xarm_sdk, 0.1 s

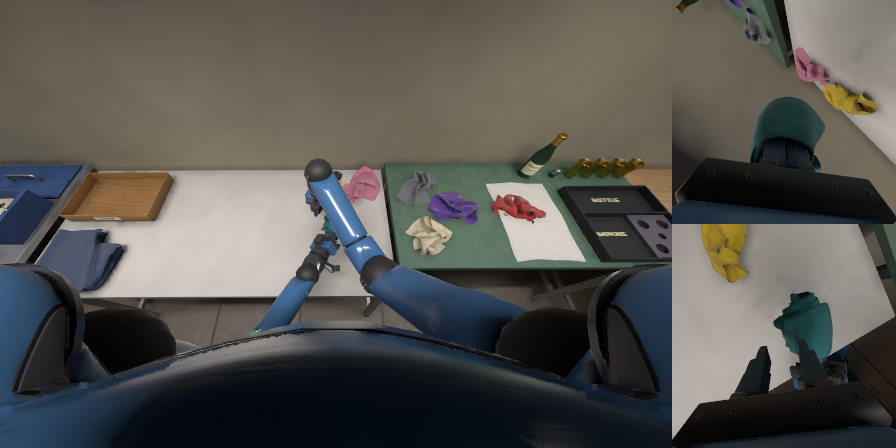R 533 47 262, 2 -1 -100, -44 -90 0, 40. L 519 1 193, 90 -42 -15, 25 76 -60, 6. Base. Head 0 60. Camera 97 1 950, 50 0 -87, 0 -100 0
right.set_servo_cartesian([533.1, 47.3, 261.6, -180.0, -1.2, -26.3])
right.set_gripper_position(358)
left.set_servo_cartesian([518.7, 0.6, 193.3, -104.2, 51.6, -126.3])
left.set_gripper_position(58)
base.move(0.0, 0.0, 0.0)
head.move(0.0, 60.0)

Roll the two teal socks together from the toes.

right.set_servo_cartesian([538.0, 29.6, 260.3, -180.2, -3.0, -26.3])
right.set_gripper_position(594)
left.set_servo_cartesian([518.4, 0.5, 193.1, -104.3, 51.7, -126.4])
left.set_gripper_position(0)
base.move(0.0, -0.1, 0.0)
